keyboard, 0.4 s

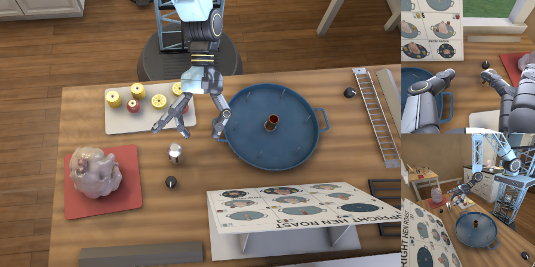R 25 812 362, 0 59 -81, -100 0 0, 57, tips 0 -41 176, 30 122 159, 0 39 178, -30 122 159. Camera 949, 3 92 40, 100 -3 0

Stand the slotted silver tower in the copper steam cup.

> a63 f6 s24 k1 e2
